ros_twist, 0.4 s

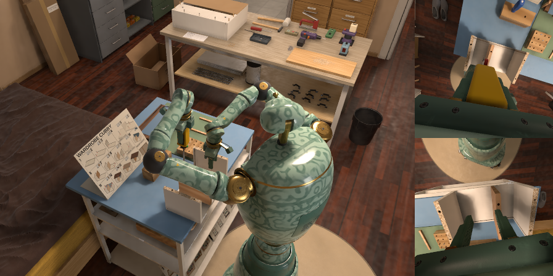R 351 101 283, 2 2 -100, -51 86 1, 44. L 413 219 474, 4 2 -100, 47 -88 0, 42. Base. Camera -552 854 1562, 57 -45 -69, -62 -78 0

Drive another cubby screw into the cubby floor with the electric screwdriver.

right_twist: {linear: {x: 0.000, y: 0.000, z: 0.000}, angular: {x: 0.00, y: 0.00, z: 0.00}}
right_gripper: {position: 0.044}
left_twist: {linear: {x: 0.000, y: 0.000, z: 0.000}, angular: {x: 0.00, y: 0.00, z: 0.00}}
left_gripper: {position: 0.001}
cmd_vel: {linear: {x: -0.150, y: 0.134}, angular: {z: 0.176}}
